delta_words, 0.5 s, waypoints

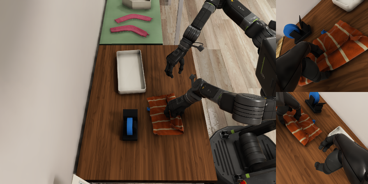R 189 989 1041, 6 99 -12, -88 0 -47, 40, tips 15 20 124, 24 74 125, 6 75 125, -10 41 66, -22 39 60. L 170 1062 822, 0 100 0, 100 0 8, 41, tips 15 -17 125, 24 -74 126, 6 -72 126, -10 -40 60, -21 -40 54. Base. Camera 1078, -1 74 68, 100 1 0

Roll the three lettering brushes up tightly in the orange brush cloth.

R right 0t500500500i500500500m500499500l500500499 L right 2 down 1 away 1 tipaway 0 close 15t501491499i499505499m500504499r500498497l500499499 B500500500
